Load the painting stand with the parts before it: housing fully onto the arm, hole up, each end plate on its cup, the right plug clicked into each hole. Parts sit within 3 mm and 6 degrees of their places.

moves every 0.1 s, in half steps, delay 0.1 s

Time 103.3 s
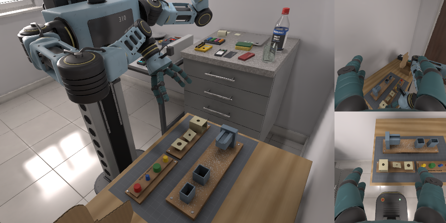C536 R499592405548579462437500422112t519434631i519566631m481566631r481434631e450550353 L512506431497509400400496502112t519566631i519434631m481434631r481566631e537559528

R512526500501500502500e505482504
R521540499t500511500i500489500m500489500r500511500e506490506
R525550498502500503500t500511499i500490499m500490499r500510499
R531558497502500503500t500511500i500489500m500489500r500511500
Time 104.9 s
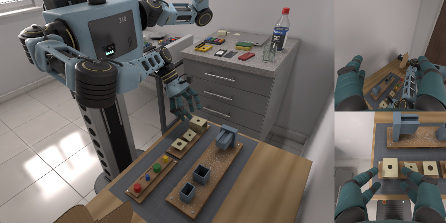C536 R512616405545582464437500422048t519467631i519532631m481532631r481468631e453556358 L512506431497509400400496502112t519566631i519434631m481434631r481566631e537559528

Rt500499500
R502506496
R509518492
R515530486
R518536484
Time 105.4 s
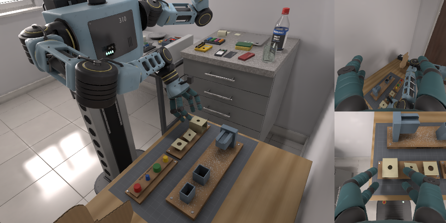C536 R513617404545582464437500422053t519466631i519534631m481534631r481466631e453557358 L512506431497509400400496502112t519566631i519434631m481434631r481566631e537559528

R516536485
R515532486
R511524488
hold
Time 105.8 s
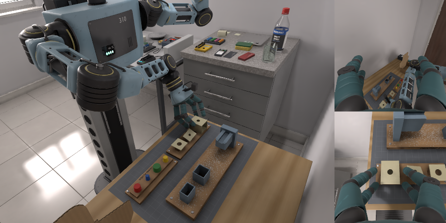C536 R516623402544582464437500422053t519466631i519534631m481534631r481466631e453559358 L512506431497509400400496502112t519566631i519434631m481434631r481566631e537559528

hold
hold
hold
Rt500505500i500495500m500495500r500505500
hold
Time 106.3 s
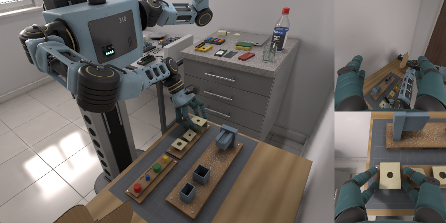C536 R517625401545582464437500422053t519466631i519534631m481534631r481466631e453560358 L512506431497509400400496502112t519566631i519434631m481434631r481566631e537559528

Rt500505500i500495500m500495500r500505500
Rt500505500i500495500m500495500r500505500
Rt500505500i500495500m500495500r500505500
Rt500505499i500492499m500492499r500508499
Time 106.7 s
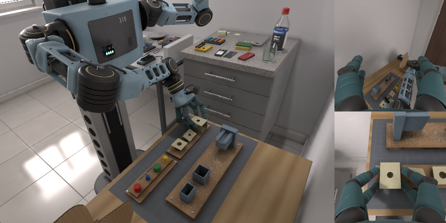C536 R517625401545582464437500422042t519471631i519529631m481529631r481471631e453560358 L512506431497509400400496502112t519566631i519434631m481434631r481566631e537559528

Rt500516495i500475492m500475492r500525492
Rt500526489i500462482m500462482r500538482
R497496499t500524491i500465484m500465484r500535484
R496478498500498500500t500519493i500469487m500469487r500530487
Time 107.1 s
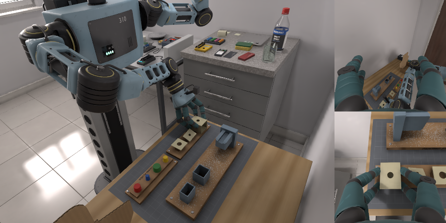C536 R517625401545582464437500422035t519475630i519526631m481526631r481475631e453560358 L512506431497509400400496502112t519566631i519434631m481434631r481566631e537559528

R495458492500492500500t500516494i500472489m500473489r500527489
R492454477500480500500t500515496i500475491m500475491r500524491
R491462463500468500500t500514496i500476492m500476492r500523492
R486474452500458500500t500515496i500475491m500475491r500524491
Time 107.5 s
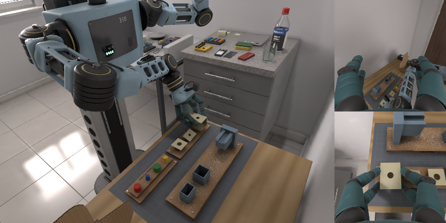C536 R517620400546582466441500420035t519475630i519526631m481526631r481475631e451557356 L512506431497509400400496502112t519566631i519434631m481434631r481566631e537559528

R484482446500452500500
R483486444500450500500
R484486446500450500500
R484486446500450500500
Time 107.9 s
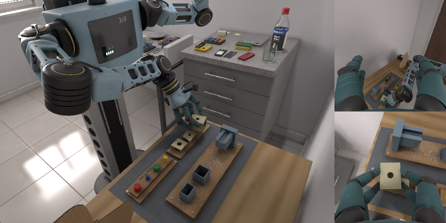C536 R515617392553582478462500408035t519475630i519526631m481526631r481475631e440552346 L512506430497509400400496502112t519566631i519434631m481434631r481566631e537559528

R484486446500450500500
R484486446500450500500
R485488443500450500500
R485488443502452499500
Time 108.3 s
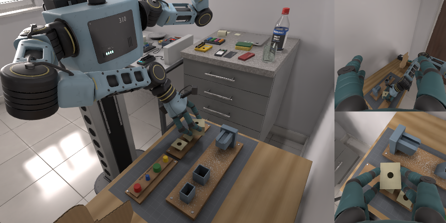C536 R513615384556582494489500401035t519475630i519526631m481526631r481475631e426548339 L512506430497509400400496502112t519566631i519434631m481434631r481566631e537559528

R488488444502452499500e439472487
R491490446502450499500e451472491
R496490446499450498500
R500492445499450498500
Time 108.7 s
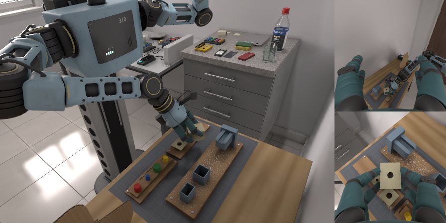C536 R511614375556582510516501401035t519475630i519526631m481526631r481475631e416544337 L511506430497509400400496502112t519566631i519434631m481434631r481566631e537559528

R506496446499450498500
R513500446499450498500
R520504449499450498500
R528508451500450500500
